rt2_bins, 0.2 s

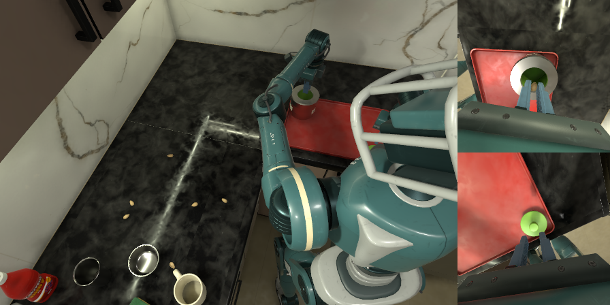R 316 -195 91, 0 0 -100, -65 -76 0, 24. L 580 3 134, 1 -1 -100, 82 -58 1, 13. Base. Camera -166 356 927, 54 -2 -84, -14 -99 -7

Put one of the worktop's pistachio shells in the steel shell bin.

0 128 128 128 128 128 128 200 128 129 116 128 128 128 229 128 128 128
